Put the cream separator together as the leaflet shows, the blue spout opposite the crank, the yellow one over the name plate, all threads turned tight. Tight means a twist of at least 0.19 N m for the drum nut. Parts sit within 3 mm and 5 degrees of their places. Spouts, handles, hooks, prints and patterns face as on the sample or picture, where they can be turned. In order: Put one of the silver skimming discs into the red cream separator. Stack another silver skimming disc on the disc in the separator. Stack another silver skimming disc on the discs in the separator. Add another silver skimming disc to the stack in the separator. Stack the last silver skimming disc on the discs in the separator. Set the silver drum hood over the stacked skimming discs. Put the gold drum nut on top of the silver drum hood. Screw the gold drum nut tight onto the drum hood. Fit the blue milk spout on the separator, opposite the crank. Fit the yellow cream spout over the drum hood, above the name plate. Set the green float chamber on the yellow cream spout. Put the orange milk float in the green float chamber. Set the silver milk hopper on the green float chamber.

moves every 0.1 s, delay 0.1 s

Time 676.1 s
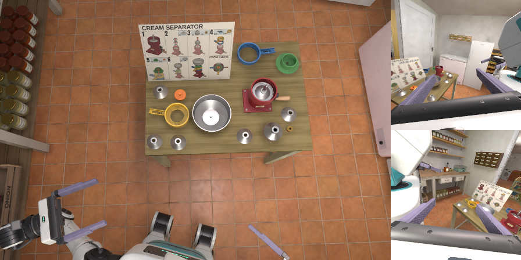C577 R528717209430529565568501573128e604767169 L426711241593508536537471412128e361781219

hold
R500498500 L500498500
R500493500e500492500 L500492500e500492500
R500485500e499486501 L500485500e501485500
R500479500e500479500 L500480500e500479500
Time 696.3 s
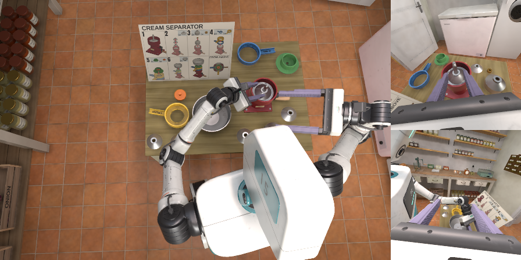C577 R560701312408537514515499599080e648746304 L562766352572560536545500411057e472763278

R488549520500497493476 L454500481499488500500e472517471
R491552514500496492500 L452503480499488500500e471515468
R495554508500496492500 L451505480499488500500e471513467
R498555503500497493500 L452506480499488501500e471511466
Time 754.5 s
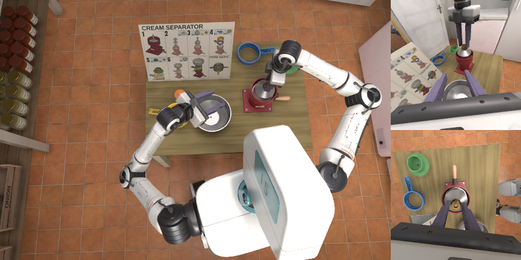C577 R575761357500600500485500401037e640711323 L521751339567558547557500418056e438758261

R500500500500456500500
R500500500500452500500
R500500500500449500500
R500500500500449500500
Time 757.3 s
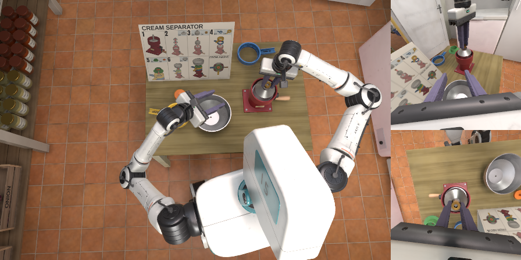C577 R575761357500600500403500524027e640711323 L521751339567558547557500418056e438758261

R501500500500545500500
R501500500500550500500
R501500500500552500500
R501500500500552500500
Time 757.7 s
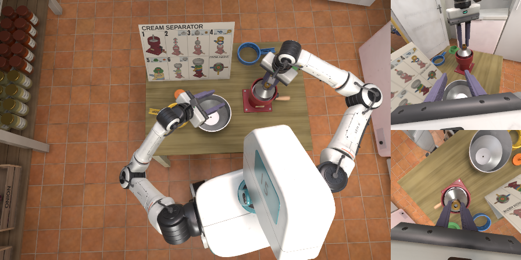C577 R575761357500600500440500580027e640711323 L521751339567558547557500418056e438758261

R501500500500552500500
R501500500500552500500
R501500500500552500500
R501500500500552500500e501496500
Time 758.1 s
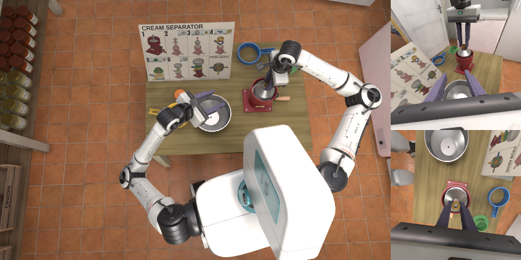C577 R575762357500600500514500599027e640711323 L521751339567558547557500418056e438758261

R501500500500553500500
R501500500500553500500
R501500500500552500500
R501500500500552500500
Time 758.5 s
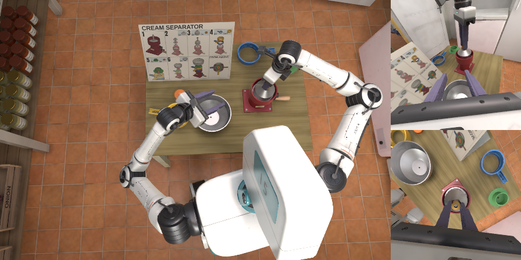C577 R575762357500600500580500560027e640711323 L520751339567558547558500418056e438759262

R501500500500552500500
R501500500500552500500
R501500500500552500500
R501500500500552500500
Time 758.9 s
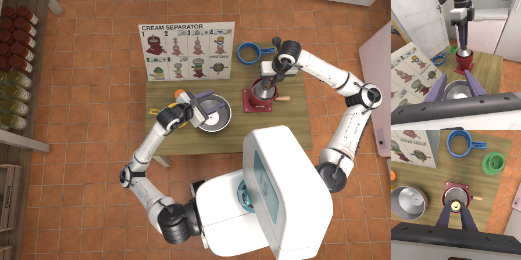C577 R575762357500600500599500485027e640711323 L521751339567558547557500418056e438759262

R500500500500552500500
R500500500500552500500
R500500500500552500500
R501500500500552500500e500497500
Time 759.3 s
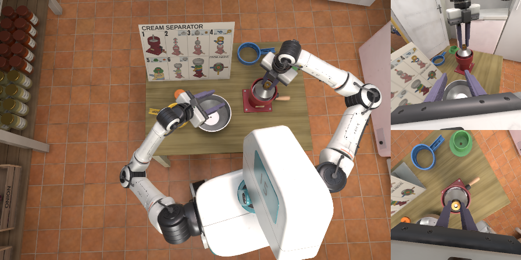C577 R575762357500600500559500419027e640712323 L521751339567558547557500418056e438759262

R501500500500552500500
R500500500500549500511
R500500500500533500500
R500500500500516500500
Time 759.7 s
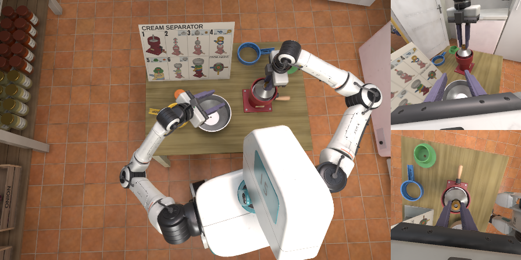C577 R575762357500600500490500400027e640711323 L521751339567558547557500418056e438759261

R500500500500506500500
hold
hold
hold
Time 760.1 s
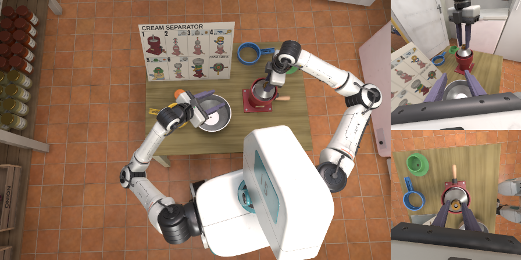C577 R575762357500600500481500402038e640711323 L521751339567558547557500418056e438759261

hold
R500500500500484500500
R500500500500467500500
R500500500500457500500
R500500500500453500500
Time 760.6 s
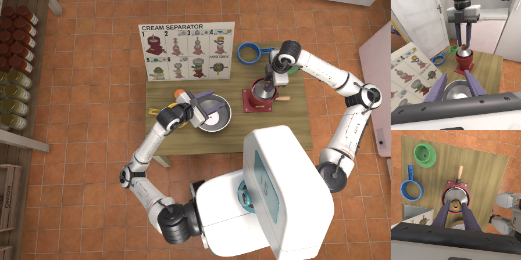C577 R575762357500600500523500403038e640711323 L521751339567558547557500418056e438759261

R500500500500451500500
R500500500500450500500
R500500500500450500500
R500500500500451500500e502496499
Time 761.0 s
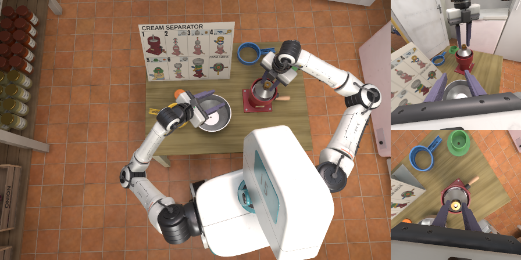C577 R575762357500600500583500444038e640712323 L521751339567558547557500418056e438759261

R500500500500451500500
R500499500500450501500
R500500500500450500500
R500500500500451500500
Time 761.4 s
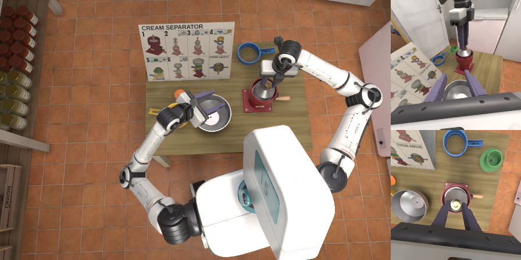C577 R575762357500600500599500516038e640711323 L521751339567558547557500418056e438758261

R500500500500450500500
R500500500500450500500
R500500500500450500500
R500500500500450501500
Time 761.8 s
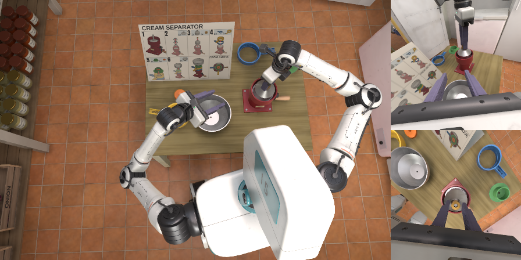C577 R575762357500600500561500579038e640711323 L521751339567558547557500418056e438758261

R500500500500451501500
R500500500500451500500
R500500500500450500500
R500500500500450500500e502497499
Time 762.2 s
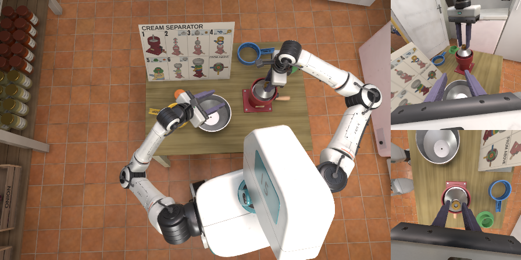C577 R575762357500600500490500600038e640711323 L521751339567558547557500418056e438758261

R500500500500451500500
R500500500500453500462
R500501500500464500500
R500500500500477500500
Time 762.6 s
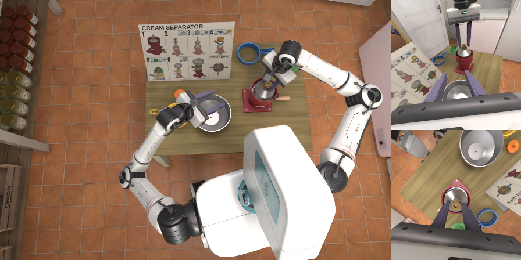C577 R575762357500600500431500572038e640711323 L521751339567558547557500418056e438758261

hold
R501499500500502500500
R501499500500517500500
R501500500500532500500
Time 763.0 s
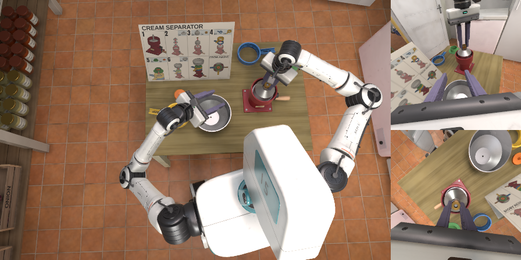C577 R575762357500600500432500574025e640711323 L520751339567558547557500418056e438758261

R501500500500543500500
R501500500500548500500
R501500500500550500500
R501500500500550500500
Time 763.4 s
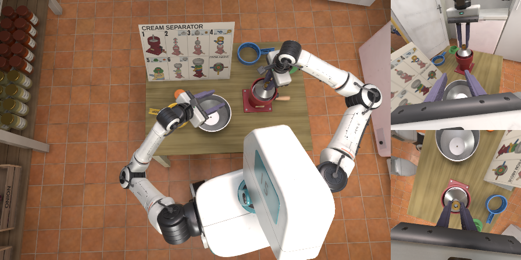C577 R575762357500600500495500600025e640711323 L520751339567558547557500418056e438758261

R501500500500551500500e500498500
R501500500500551500500
R501500500500550500500
R501500500500550500500
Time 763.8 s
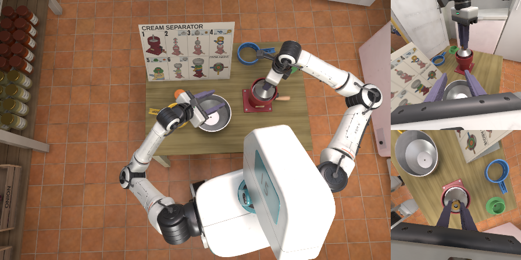C577 R575762357500600500565500576025e640711323 L521751338567558547557500418056e438758261

R501500500499550500500
R501500500499551500500
R501500500500551500500e501496500
R501500500500550500500
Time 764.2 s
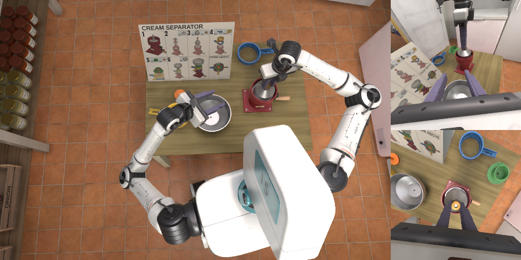C577 R575762357500600500600500509025e640711323 L520751339567558547558500418056e438758261

R501500500500550500500
R501500500500551500500
R501500500500551500500
R501500500500550500500
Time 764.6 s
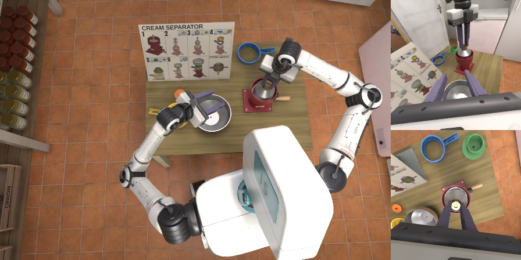C577 R575762357500600500578500438025e640711323 L520751339567558547558500418056e438759262

R501500500500550500500
R501500500500550500500
R501500500500550500500
R501500500500548500512
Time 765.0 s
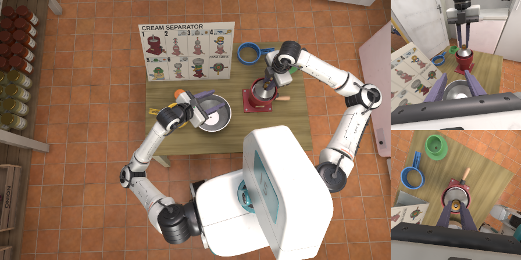C577 R575762357500600500514500401025e640711323 L521751339567558547557500418056e438759262

R501500500500533500500
R501500500500516500500
R501499500500506500500
hold
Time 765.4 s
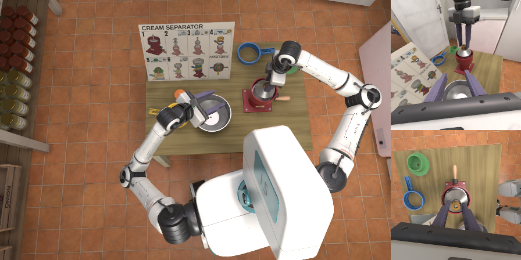C577 R575762357500600500481500402037e640712323 L521751339567558547557500418056e438759262

R499500500
hold
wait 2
R500500500500483500500
R500500500500466500500
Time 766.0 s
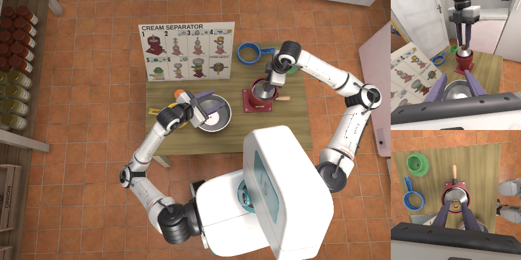C577 R575762357500600500484500401037e640712323 L521751339567558547557500418056e438759262

R500500500500456500500e500497500
R500500500500451500500
R500500500500449500500
R500501500500449500500
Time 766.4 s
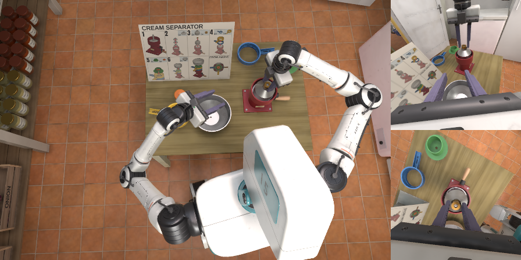C577 R575762357500600500551500414037e640711323 L521751338567558547557500418056e438759261

R500500500500449500500
R500500500500449500500
R500500500500449500500
R500500500500449500500
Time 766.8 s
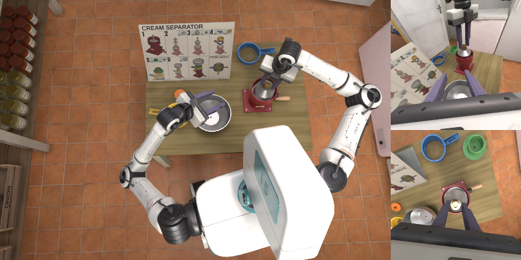C577 R575762357500600500596500474037e640711323 L521751338567558547557500418056e438759261

R500499500500448500500
R500500500500448501500e500497500
R500500500500449501500
R500500500500449500500
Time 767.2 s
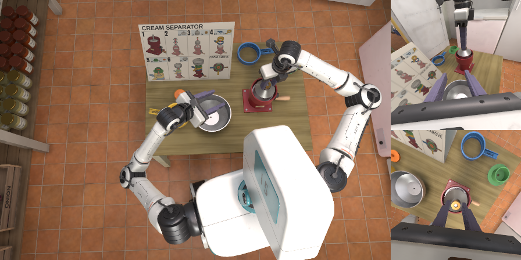C577 R575762357500600500587500549037e640711323 L521751339567558547557500418056e438758261

R500500500500449500500
R500500500500449500500
R500500500500449500500
R500500500500448500500
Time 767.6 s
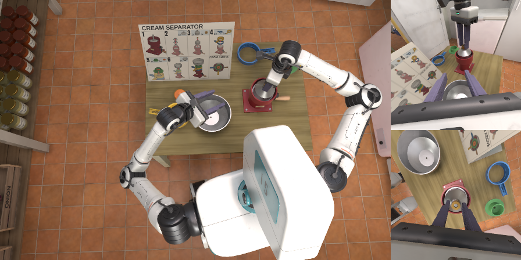C577 R575762357500600500528500596037e640711323 L521751339567558547557500418056e438758261

R500500500500448500500
R500500500500449500500
R500500500500449500500e502498499
R500500500500449500500
